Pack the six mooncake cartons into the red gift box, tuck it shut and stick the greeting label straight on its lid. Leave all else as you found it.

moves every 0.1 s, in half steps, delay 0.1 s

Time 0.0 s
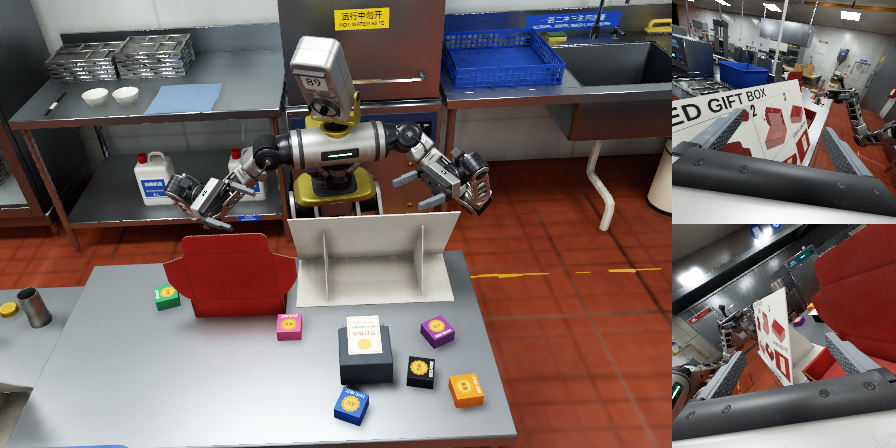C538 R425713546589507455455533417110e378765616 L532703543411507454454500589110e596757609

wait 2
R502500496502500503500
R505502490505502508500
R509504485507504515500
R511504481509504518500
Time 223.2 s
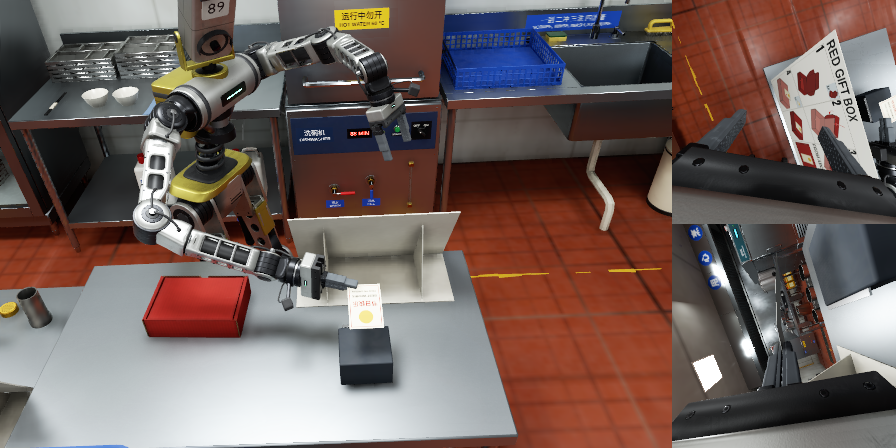C538 R499722481596510474493599512000e380690505 L529679559529594482448500414101e486637635

R497494495500502500500
hold
hold
B500500499
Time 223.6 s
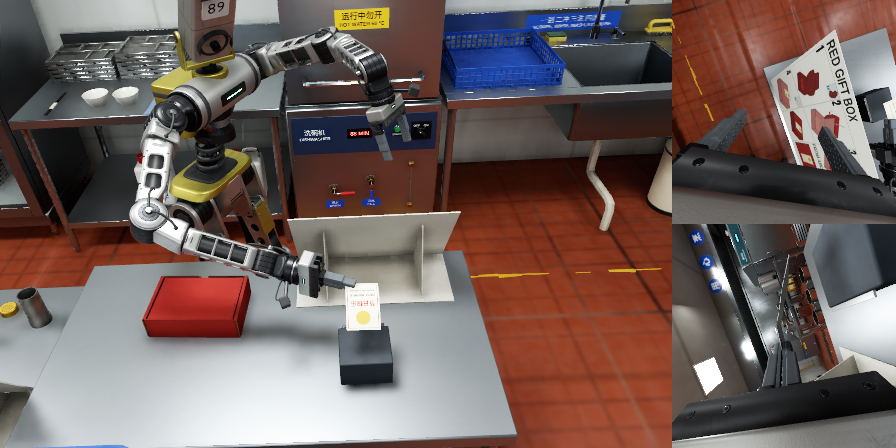C538 R498721480596510472493599512000e379689505 L529679559529594482448500414101e486637635

B500500494
B500500484
B500500473
R496500498 L498500497 B500500462
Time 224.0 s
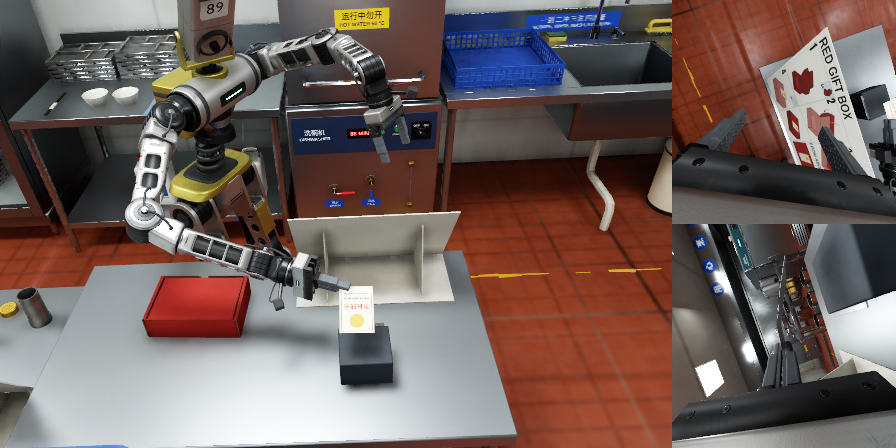C538 R491721475594510468494599513000e373689505 L525679552528594481444500417101e486637631

B500500452
B500500444
L499500498 B500500437
R499500498 B500500431
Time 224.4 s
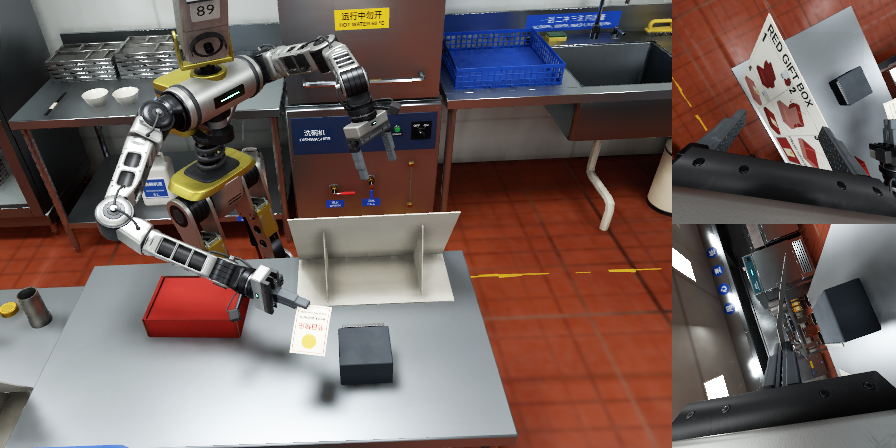C538 R463721460587510452496599513000e352688510 L510679531525594476431500428101e484637614

L497500499 B500500427
B500500425
B500500424
B500500425
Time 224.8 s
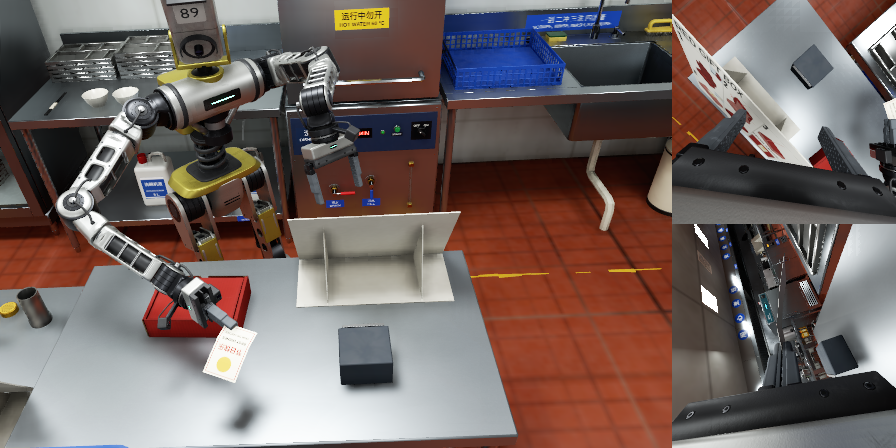C538 R421721448574510433499599514000e326688523 L483679506518594471416500445101e478637593

B500500427
B500500432
B500500438
B500500445
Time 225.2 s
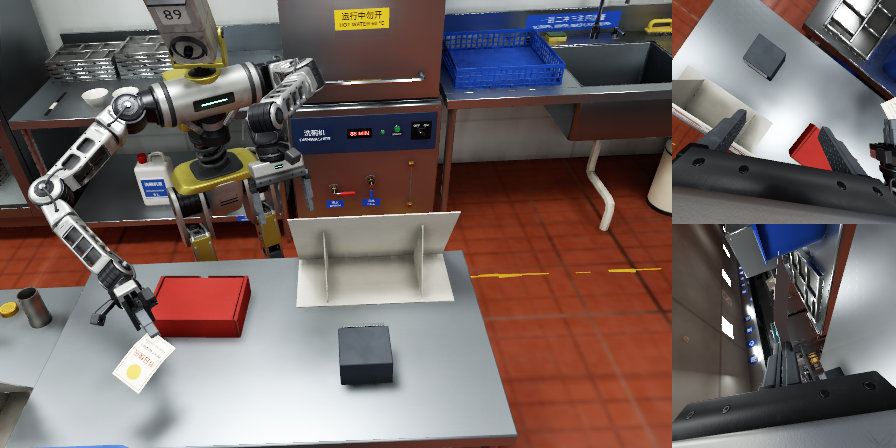C538 R382721446558510419502599514000e304688539 L455679489512594468407500464101e468637575

B500500453
R503500501 L503500501 B500500463
B500500473
B500500484
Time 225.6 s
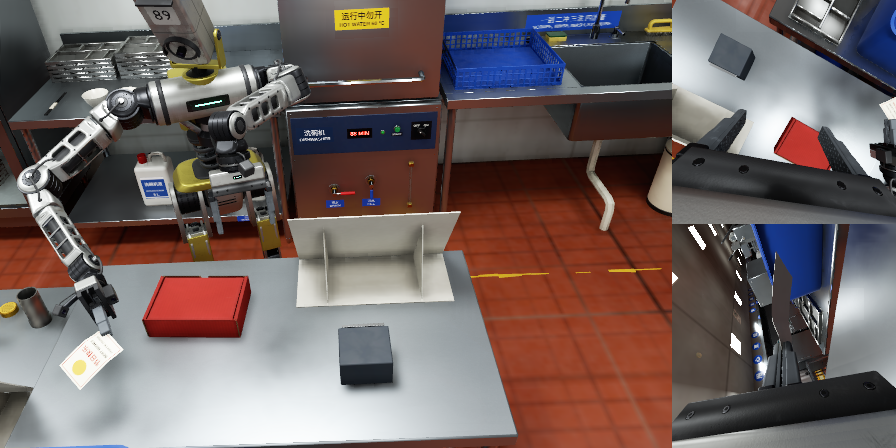C538 R362721448549510413504599513000e296688548 L439679483508594467403500475101e462637568

R503500498 L503500501
hold
hold
hold
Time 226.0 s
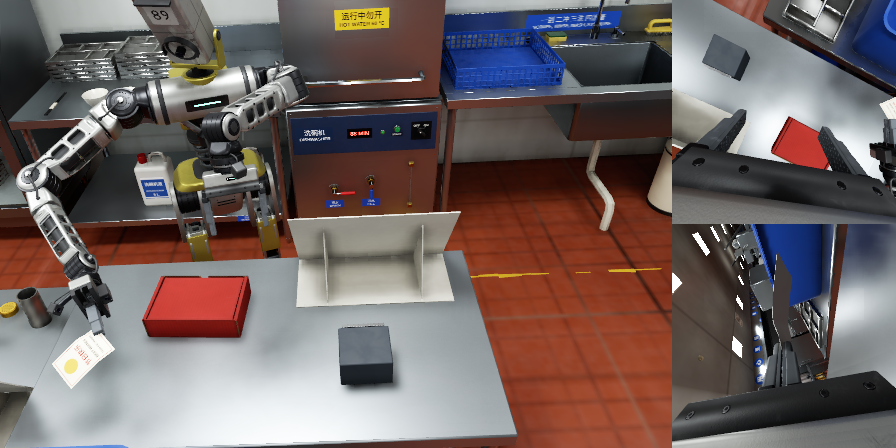C538 R359721448547510412504599513000e294689551 L437679482508594467403500477101e461637566

hold
hold
R512494530500492500500 L484516505497510499460
R524490560501484502500 L464532511493522500460
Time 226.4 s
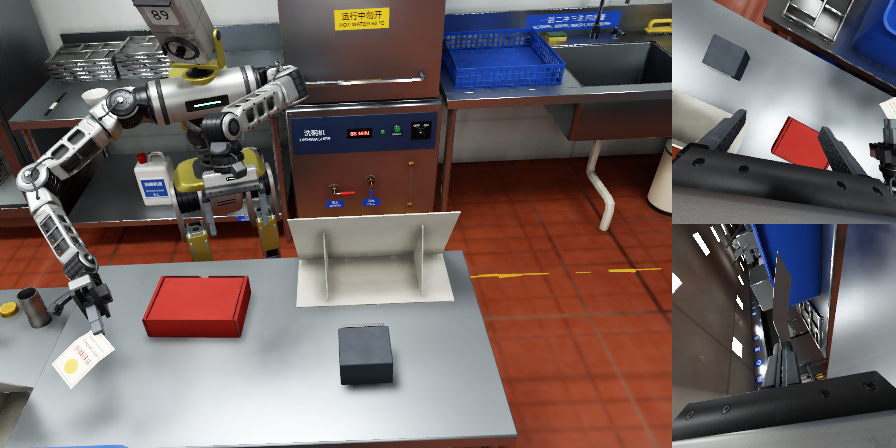C538 R360720451549510414504599513000e292688552 L435681482507594466402500480090e462637566

R533492581503480501500 L453550516491530501460
R540496596503476501500 L447562517491534501460
R543498601503472501500 L444570519489536502460
R543500601503470501500 L442572521489536502479
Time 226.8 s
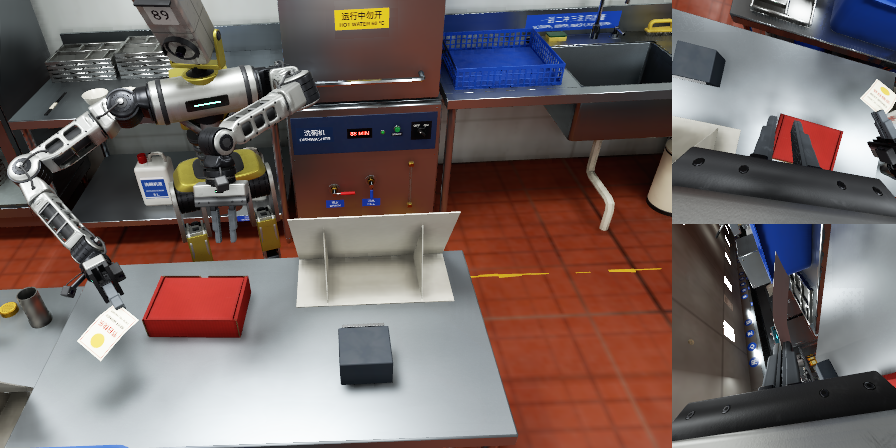C538 R368719471564512424500599516000e285684558 L424694486497591458400499505010e469640567

R544502602502468499500 L442574521489536502500
R543504605502466499500 L442574521490536504500
R542512603503464498500 L441574523490536504500
R543522601502464496500 L441574526489536505500
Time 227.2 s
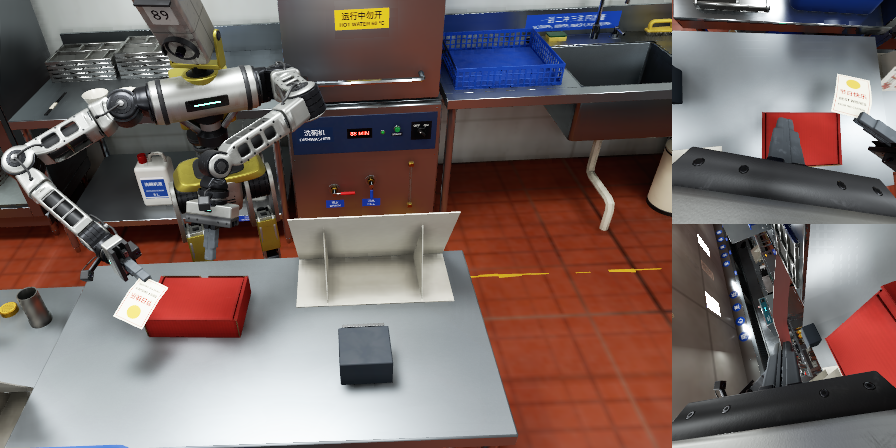C538 R377720494581513442497598517000e281680563 L411710491483587454406498533000e471649565

R541540595502464496500 L438572530489536505500
R535556584503468498500 L439566532490536504500
R527562564503476498500 L447554529492532503500
R518556543502484499500 L458540524492524503500
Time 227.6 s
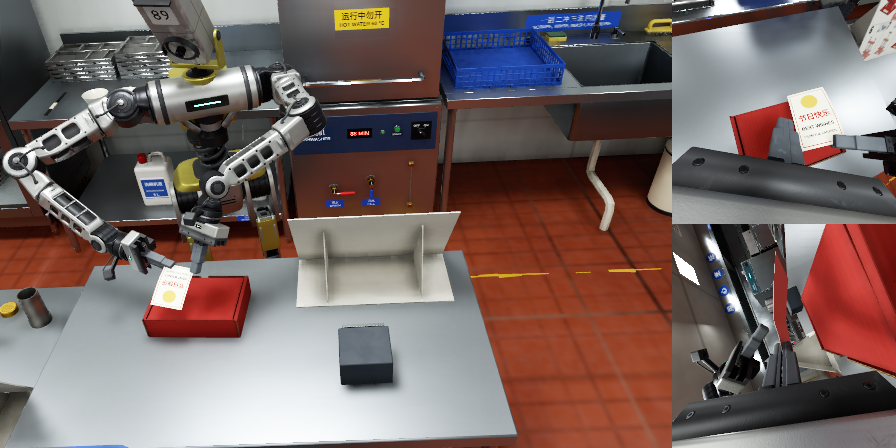C538 R385731512592511462495598518000e283683561 L398725498468583454418499557000e471658564

R509534525500490500500 L475522513497512502500
L490510506498504501500
hold
hold
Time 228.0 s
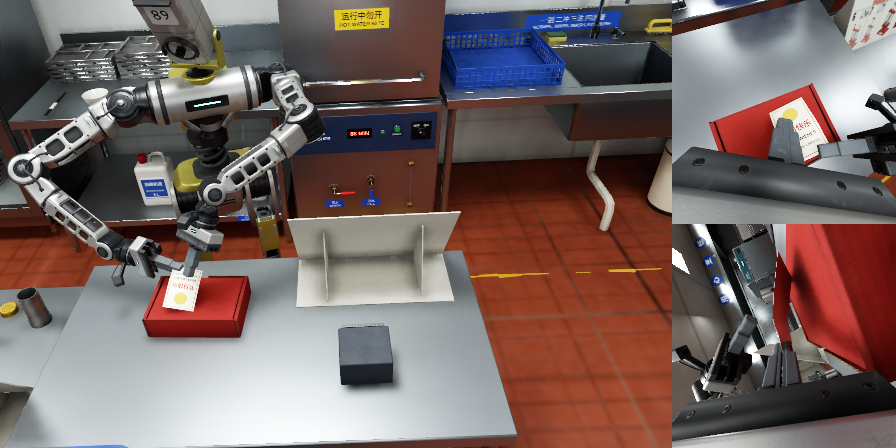C538 R386736515593511466495598518000e284685561 L394728500465582454421500562000e470660564

hold
L500500500
R502502499 L499504498
R502514499 L492518488
R502526499500498500500 L485534476
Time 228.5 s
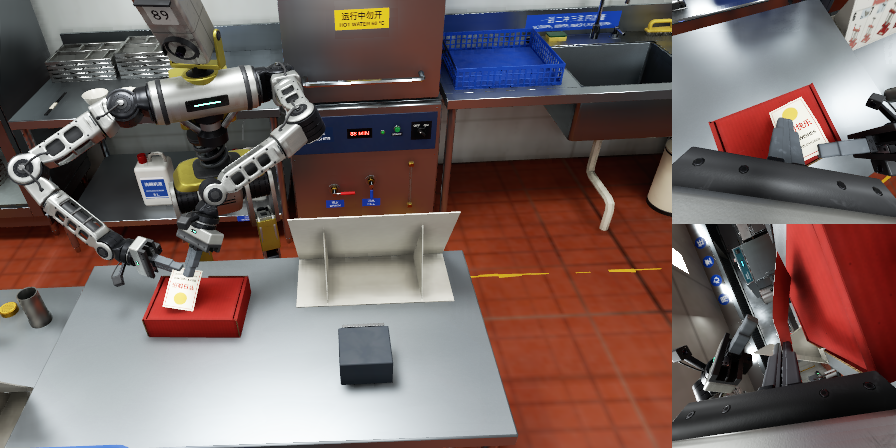C538 R386736515593511466495598518000e285686560 L394729499465582454421500561000e469661563

R499528498 L480544472
R500524500 L480546472
R501522502 L484544475
R500520500 L486542478500500500500
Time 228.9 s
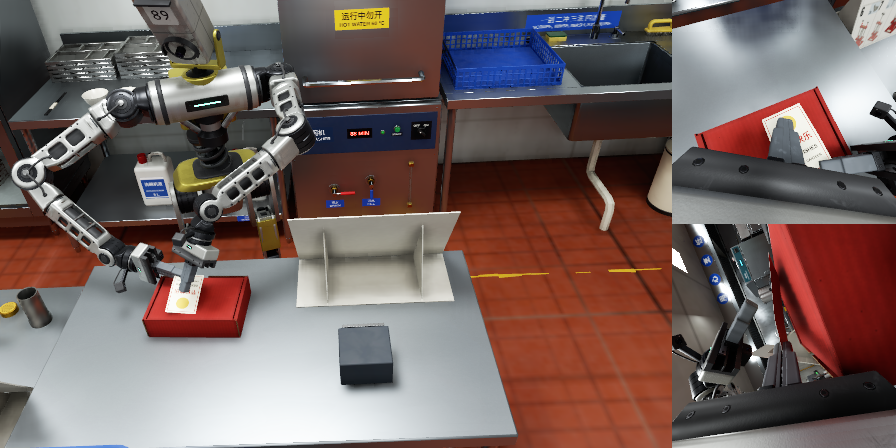C538 R386741515594511467494598518000e286688559 L390737494465582455421500561000e462668562

R500512500 L491538487
R500504500 L497534495
L499528498
L500522500
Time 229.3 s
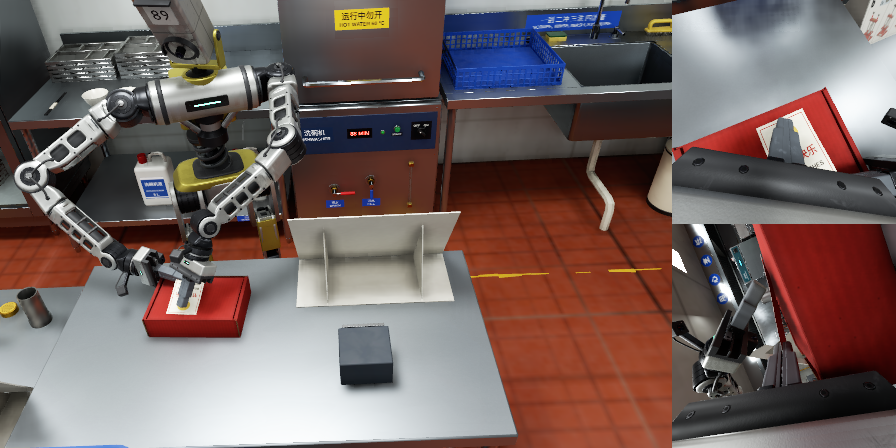C538 R386744515594511467494598518000e287690559 L388746491465582455421500561000e457675562

L502518499
L503518501
L503520501
Le493502500
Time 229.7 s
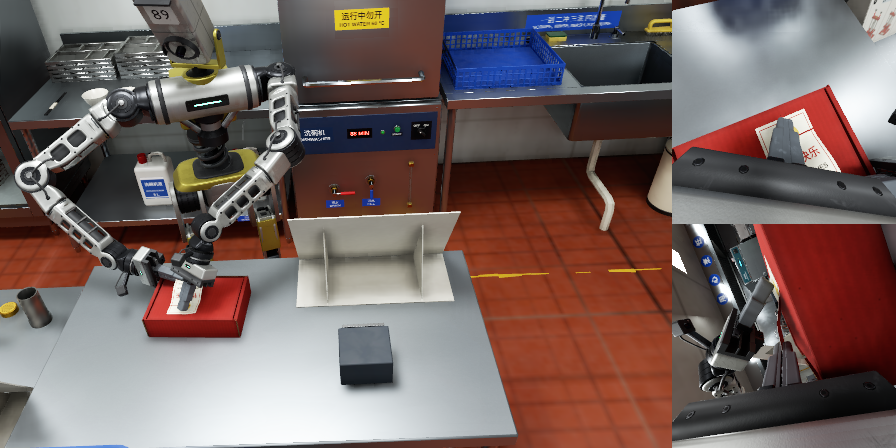C538 R386744515594512467494598518000e287690559 L388748491464581454421500562000e456677562

hold
hold
R500500500500500500513
hold
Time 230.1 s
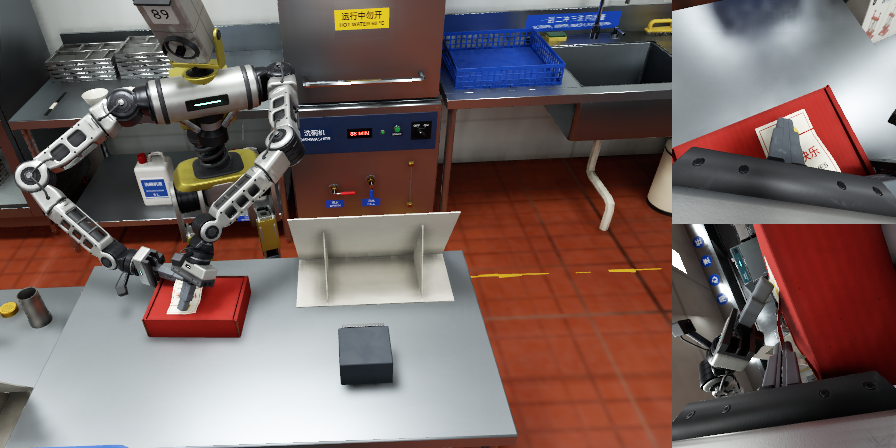C538 R386744515594512467494598518000e287690559 L388748491464581454421500562000e456676562

R500500500
hold
R499500498
R499496503
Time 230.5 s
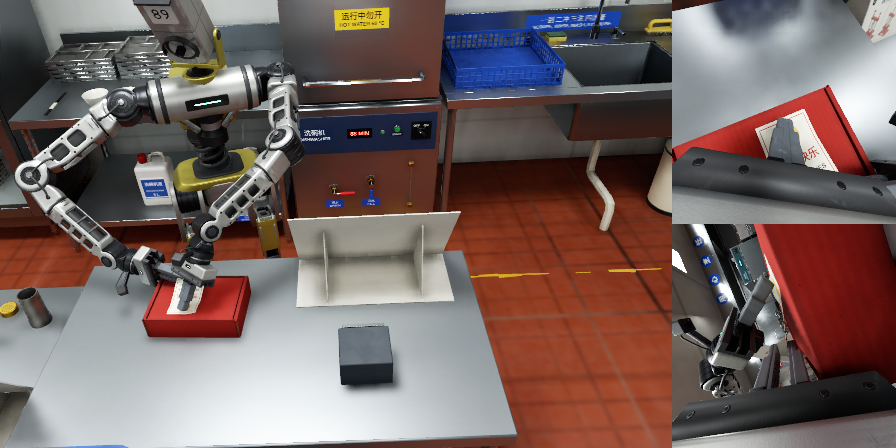C538 R386744515594512467494598518013e287690559 L388748491464581454421500562000e456676562

R501492509
R502494518
R500496526
R499486536
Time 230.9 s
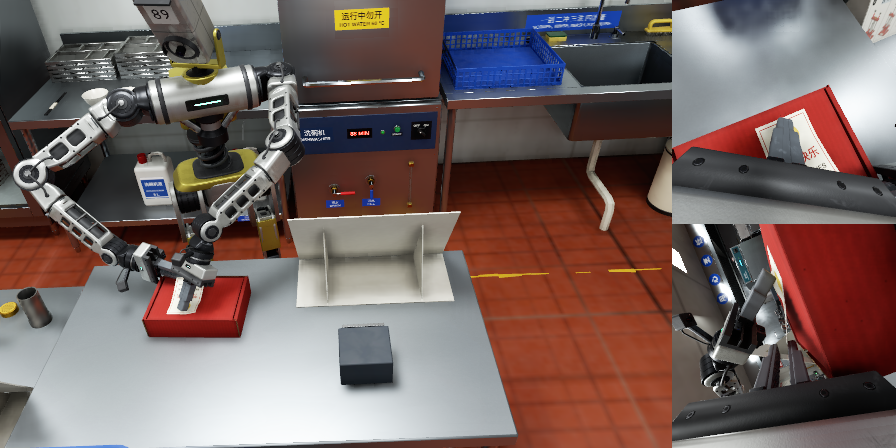C538 R386742518593512466494598518013e286689560 L388748491464581454421500562000e456676562

R501474542
R503464538
R502464529
R502478515
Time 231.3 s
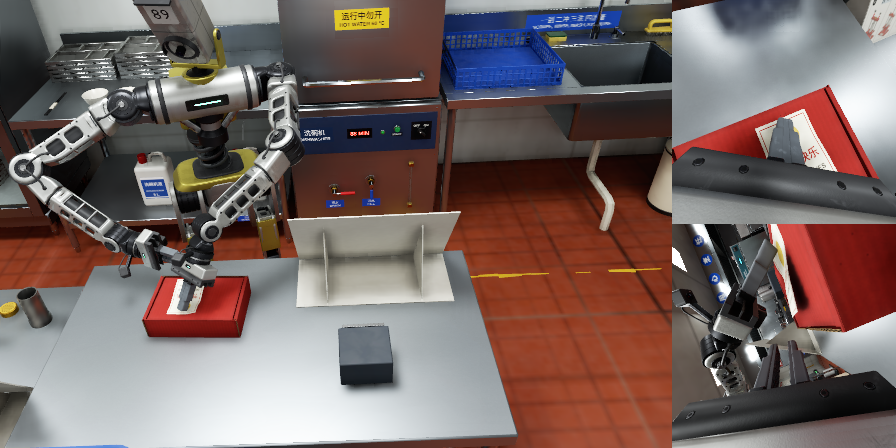C538 R386737527593512466494598518013e282686564 L388748491464581454421500562000e456676562

R501494502502498499500
hold
R499502498
R497502499500500500540 L502518503
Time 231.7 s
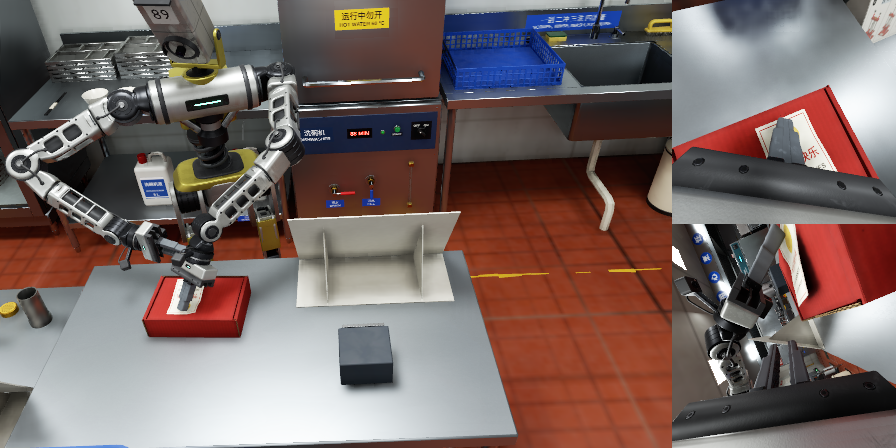C538 R387734529594512467494598518013e281684565 L388748491464581454421500562000e456676562

R482496505500500500540 L502506515
R464490511500500500540 L504496528
R450484518500500500527 L503496546
R443480522 L502500551
